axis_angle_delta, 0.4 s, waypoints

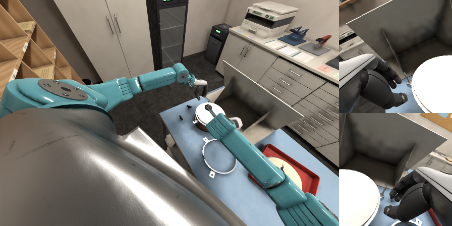R 474 25 118, 26 19 -95, 77 -63 9, 21, tips 15 29 124, 21 65 125, 4 65 125. L 565 216 118, 2 -32 -95, -97 22 -9, 22, tips 15 -28 125, 21 -65 126, 4 -65 126. Base. Camera 96 48 613, 42 38 -82, 67 -74 0

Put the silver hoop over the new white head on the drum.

right position: 0.0 0.0 0.8; rotation: -0.65 0.76 0.02 0.1; gripper: 2.1; thumb: 0.0 0.0 0.0; index: 0.0 0.0 0.0; middle: 0.0 0.0 0.0
left position: 0.0 0.0 0.9; rotation: -0.11 0.70 0.70 0.5; gripper: 2.3; thumb: 0.0 0.0 0.0; index: 0.0 0.0 0.0; middle: 0.0 0.0 0.0
base: 0.0 0.0 0.0
